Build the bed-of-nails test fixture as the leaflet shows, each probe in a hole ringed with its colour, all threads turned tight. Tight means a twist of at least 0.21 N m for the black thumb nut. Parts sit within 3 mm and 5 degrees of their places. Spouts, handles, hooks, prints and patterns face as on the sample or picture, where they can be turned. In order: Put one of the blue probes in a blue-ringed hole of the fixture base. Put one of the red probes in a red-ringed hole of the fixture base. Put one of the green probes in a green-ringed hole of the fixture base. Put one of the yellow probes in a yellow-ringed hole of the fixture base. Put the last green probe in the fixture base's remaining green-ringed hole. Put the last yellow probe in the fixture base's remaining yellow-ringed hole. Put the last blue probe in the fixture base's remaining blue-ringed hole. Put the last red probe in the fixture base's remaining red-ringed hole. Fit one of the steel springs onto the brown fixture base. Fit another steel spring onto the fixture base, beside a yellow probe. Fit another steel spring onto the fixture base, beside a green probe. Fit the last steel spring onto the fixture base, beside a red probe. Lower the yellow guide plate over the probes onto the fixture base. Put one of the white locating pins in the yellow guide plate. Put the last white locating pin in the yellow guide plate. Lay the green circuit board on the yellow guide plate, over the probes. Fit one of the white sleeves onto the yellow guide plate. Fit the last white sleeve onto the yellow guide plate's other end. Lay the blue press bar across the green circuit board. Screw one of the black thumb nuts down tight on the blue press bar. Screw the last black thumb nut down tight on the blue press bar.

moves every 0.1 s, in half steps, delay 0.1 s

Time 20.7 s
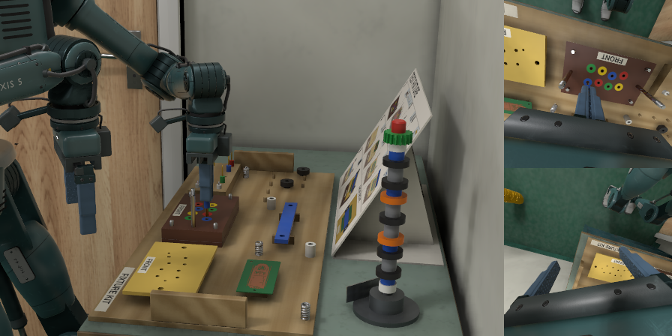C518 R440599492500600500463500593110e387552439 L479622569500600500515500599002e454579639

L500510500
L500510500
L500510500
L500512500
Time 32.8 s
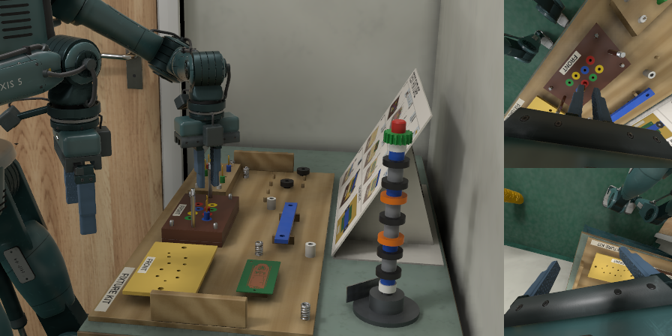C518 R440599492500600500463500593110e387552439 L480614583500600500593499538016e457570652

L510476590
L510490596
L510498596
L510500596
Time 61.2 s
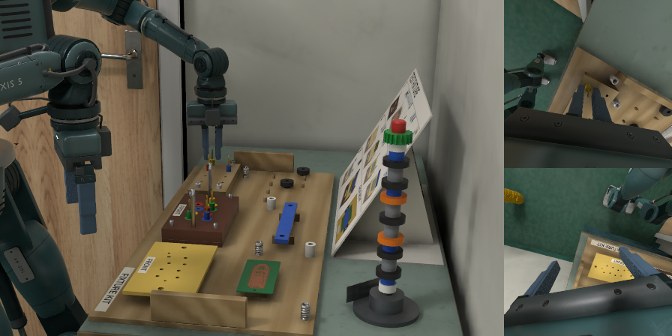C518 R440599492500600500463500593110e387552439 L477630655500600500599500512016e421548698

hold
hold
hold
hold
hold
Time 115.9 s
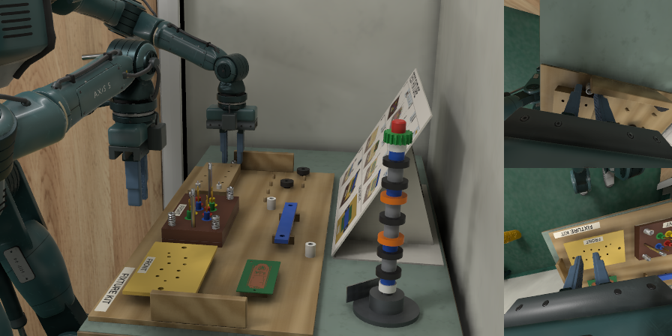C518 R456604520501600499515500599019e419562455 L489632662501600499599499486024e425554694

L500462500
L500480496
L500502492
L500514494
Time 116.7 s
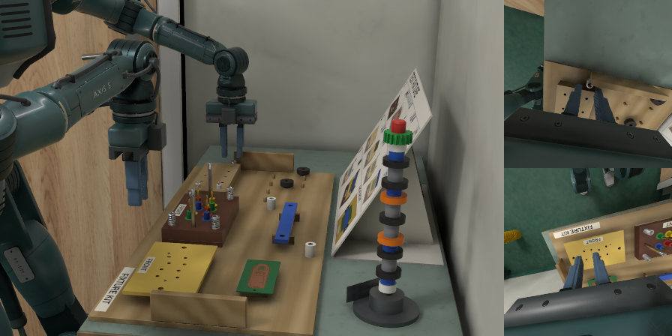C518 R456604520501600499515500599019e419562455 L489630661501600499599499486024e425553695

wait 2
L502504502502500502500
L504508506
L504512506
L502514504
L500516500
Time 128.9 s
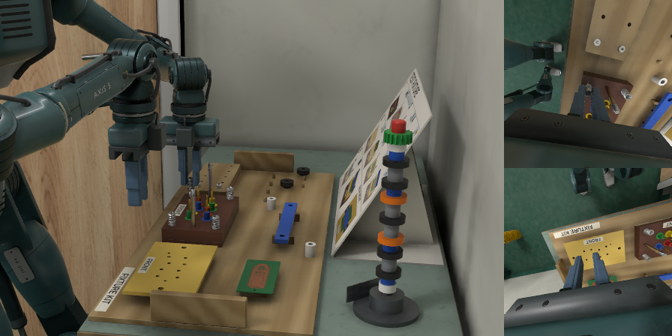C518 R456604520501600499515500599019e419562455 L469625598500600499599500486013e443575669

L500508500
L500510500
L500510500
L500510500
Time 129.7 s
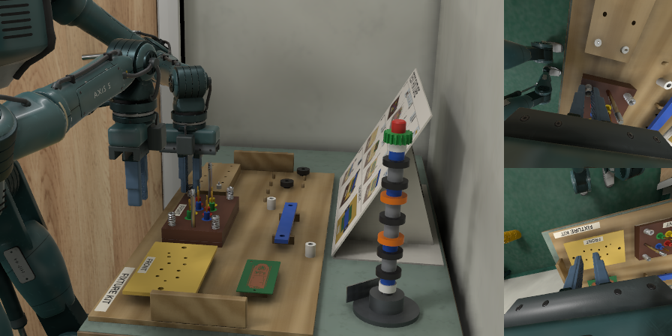C518 R456604520501600499515500599019e419562455 L469629598500600499599500486013e442575669

R502494498500492500540 L500502500502500500510
R502490496500482500540 L500500500502500500506
R505500486500470500540 L500486500
R507512478500458500538 L500464500
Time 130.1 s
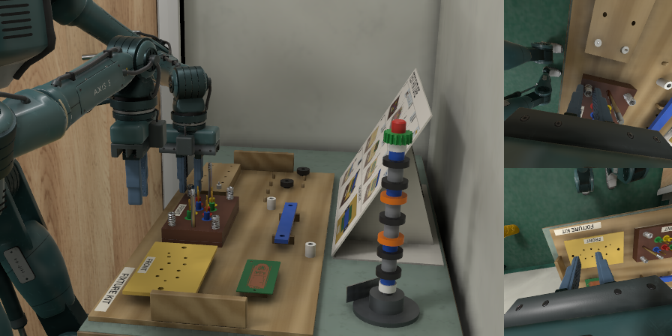C518 R456604519501600500502500600037e419561454 L469628598500600500599500486019e443575668

R511522470500446500500 L500438500
R513528467500440500500 L500424492500500500540
R513530465500436500500 L503438468500500500540
R513530463500434500500 L504464440500500500540e546490448
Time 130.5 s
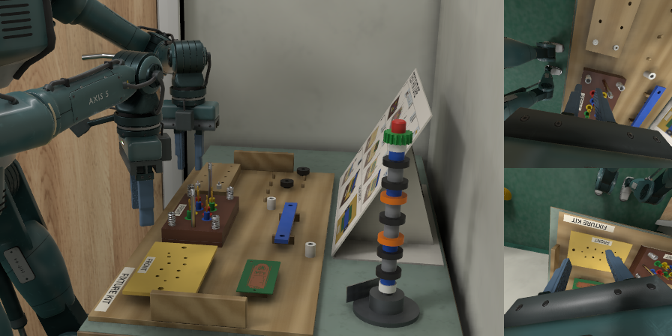C518 R459609512501600500459500591066e415559451 L469614595500600500599500486033e447572666

R513530463500434500500 L505484418500500500533e551488430
R513530463500434500500 L506494404e553486416
R513530465500436500500 L506500402e546486410
R513530465498436500500 L506500400e534494407
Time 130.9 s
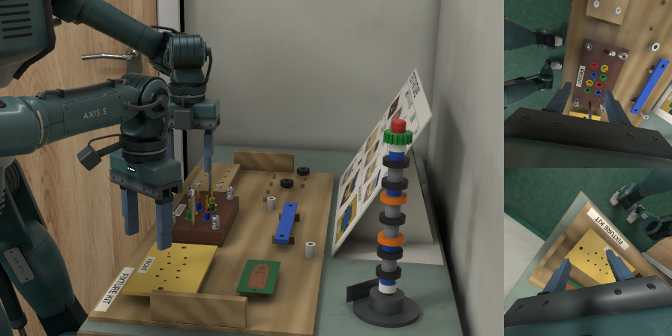C518 R462616504500600500420500560066e411557448 L471612575500600500599500486066e459569648

R513530467500436498500 L506500402e522500403
R511534470500438500500 L504502404e514500405
R507538476500454500500 L505510416
R505538484500472500500 L503524434
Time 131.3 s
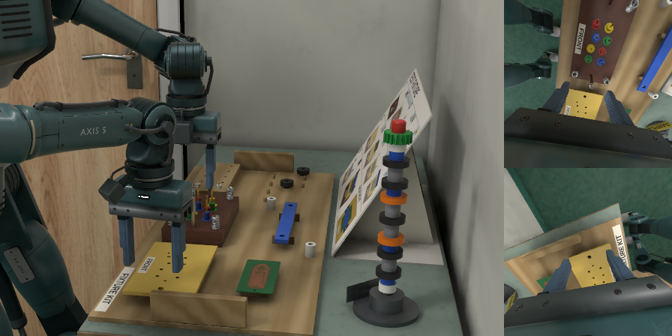C518 R464624497500600500402500521066e409557447 L472613554500600500599500486066e462569628

R504534490500486500500 L502540462
R502526496 L501552484
R500514500 L500558496
L500554500
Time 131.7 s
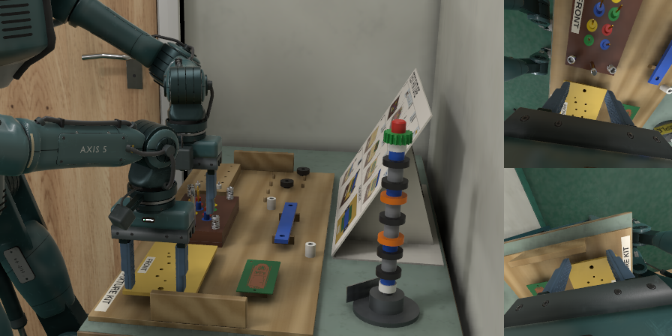C518 R465629496500600500401500515066e409558448 L472625549500600500599500486066e460573623

L500544500
L500530500
L498514500
hold
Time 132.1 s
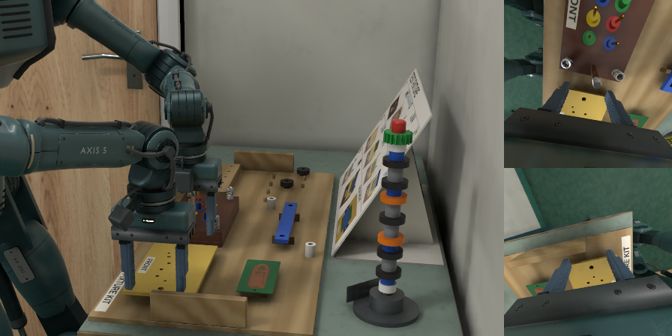C518 R465629496500600500401500515066e409558448 L472630549500600500599500486066e458575623

hold
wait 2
R500516500 L500514500
R498530500 L500528498
R498534502 L500534496
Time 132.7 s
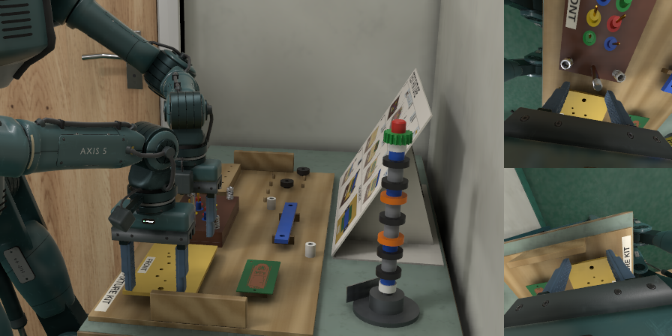C518 R465632496500600500401500515066e409559448 L472632549500600500599500486066e457576623

R500532504 L498530494
R502518510 L498518490
R503504516 L497504484
R503498520500500498500 L497496482
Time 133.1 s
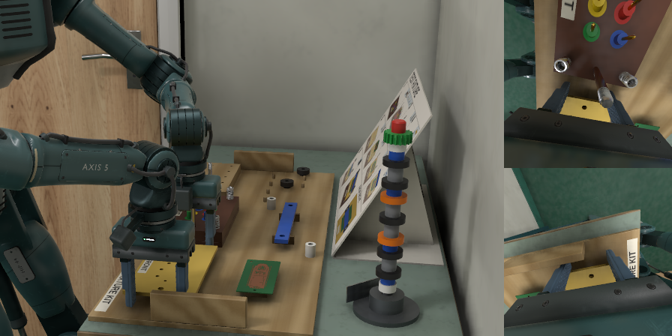C518 R465637497500600499401500515066e410562450 L472637548500600500599500486066e456577620

R503496526 L497496476
R503496528 L495496474
hold
hold
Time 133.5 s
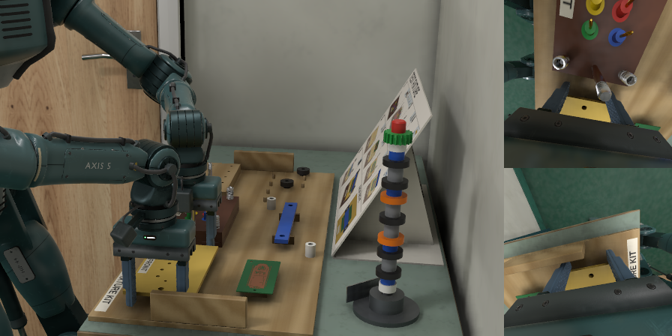C518 R465636496500600496401500516066e411562450 L472637547500600503599500485066e456577619

R503490530 L493488476
R505480530 L493478476
R505462528 L493460474
R503448528 L493446474
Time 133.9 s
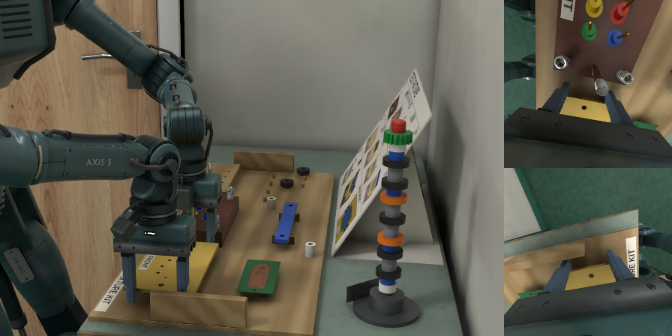C518 R465633497500600496401501515066e411561449 L472634548500600503599500485066e457576619

R503440528 L493436474
R503436530e510476496 L493432476
R504436540 L493432484
R504440548 L494436494
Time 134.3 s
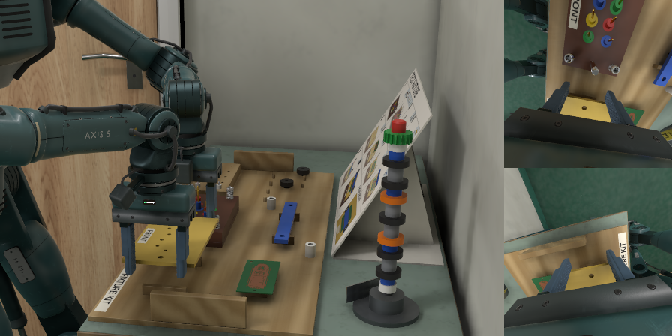C518 R465620497500600496401501516066e411555448 L472621548501600503599500485066e460572621

R506454560 L496450504
R509468568 L497462514
R509480574 L499476520
R509488576 L499486522
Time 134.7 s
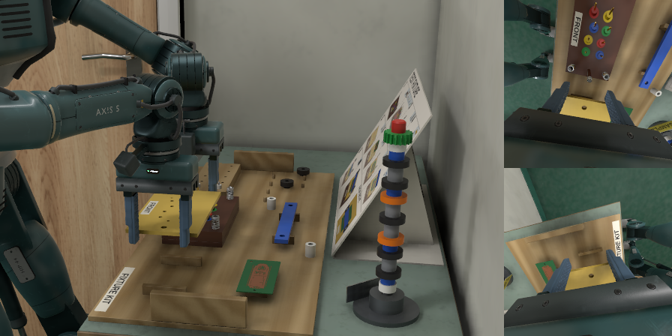C518 R466613505500600496401501515066e417555451 L473614556501600503599500485066e462570628

R509494578 L499492524
R509496578 L497494524
R509496578 L499494522e499496536
R511496578 L499494522
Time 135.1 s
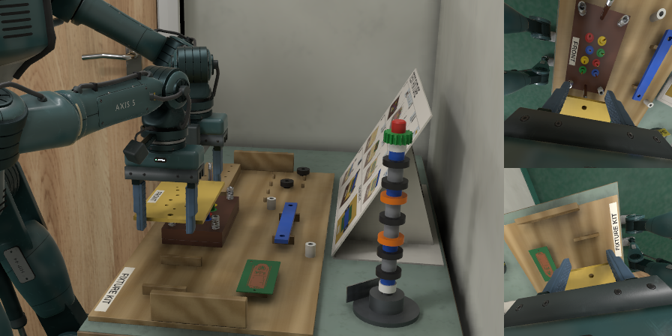C518 R467613516500600496401501515066e424559457 L475614567501600503599500486066e461569638

R511494578 L499494524
R509494578 L499494524
R509496578 L499496522
R509496578e536506545 L499496522
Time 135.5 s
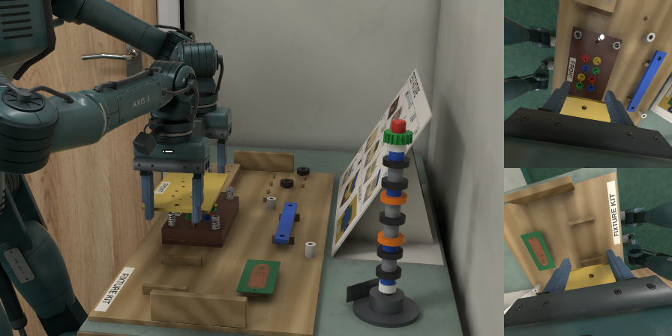C518 R469614528500600496401501515066e431561465 L477614579501600503599500486066e459568649

R509496578 L499496522
R509494578 L499496522
R509494578 L497496522492500502500
R509494578 L499494522
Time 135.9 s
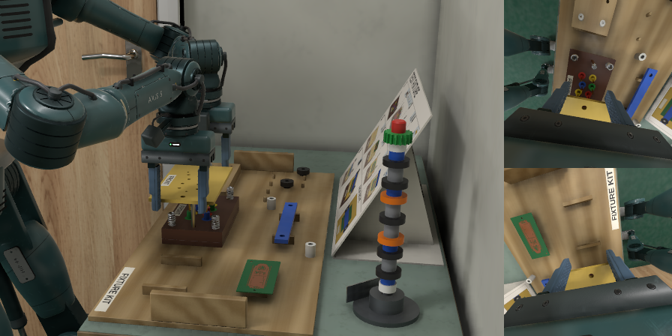C518 R471614538500600495401500515066e437562473 L478614589501600504599500486066e456567658

R509494578 L499496522
R509494578 L499496522
R509494572 L499496516
R509494568 L496496512
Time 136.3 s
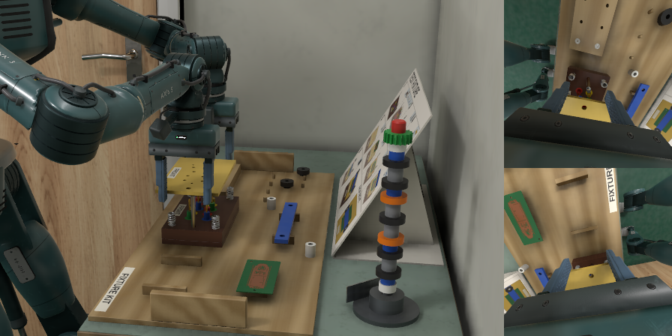C518 R472614548500600495401500515066e442563482 L479614599501600504599500486066e452564667

R506494556 L494496500
R504492544 L494496488
R503492536 L493496480
hold
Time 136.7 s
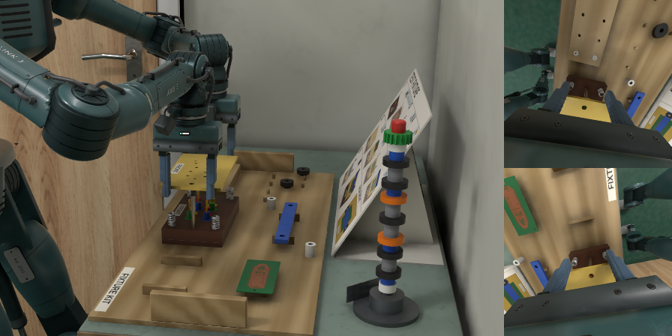C518 R473614552500600495401500514066e443564486 L480614604501600504599500486066e450563670

hold
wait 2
R503494526508502498500 L495500470490502502500
R503496526 L497504470488504502500
R503500526506502498500 L495508470
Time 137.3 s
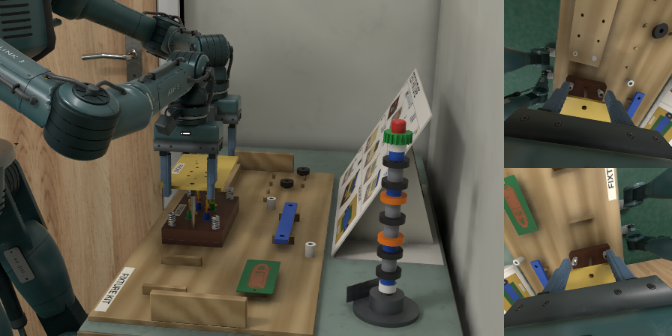C518 R473614552499600495401500515066e443564486 L480615603500600503599500486066e450563671

R501506526 L493508470
R501508526 L491510470
R501508528 L491510472
R503506528 L491508472
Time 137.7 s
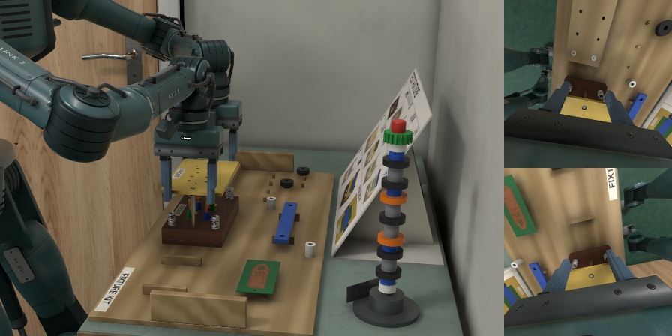C518 R473617552499600494401500515066e443565487 L480618603500600502599500485066e449564670

R503504528 L491508472
R501502528 L491506472
R501500528 L493502472
L493498472
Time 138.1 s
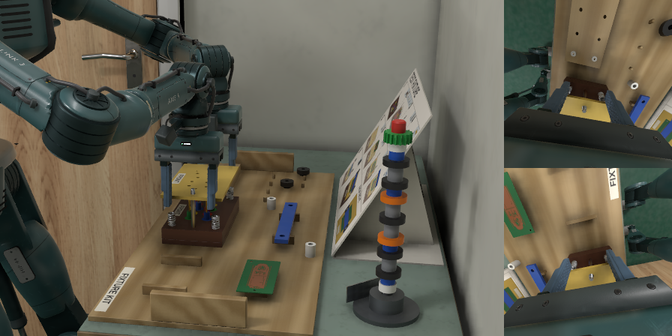C518 R473619552499600494401500515066e443566487 L480620603500600502599500486066e449565670

hold
hold
R501500526 L491502470
R503508528 L491510472
R503514528 L493518472
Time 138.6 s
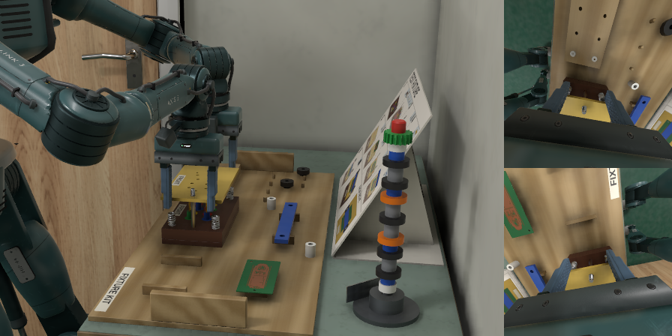C518 R473621552499600494401500515066e442566487 L480621603500600503599500486066e449566670

R501518528 L493522472
R501520528 L491522472
R501518528 L491520472
R501510526 L491512470
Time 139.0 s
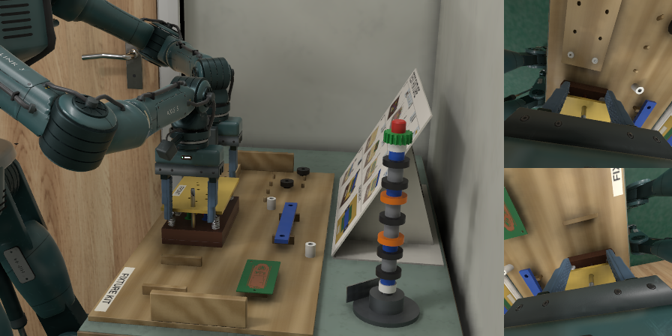C518 R473626552499600494401500515066e441568488 L480627603500600502599500485066e448568670

R503502526 L491506470
R503498528
L493498472
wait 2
R501496518 L493500482
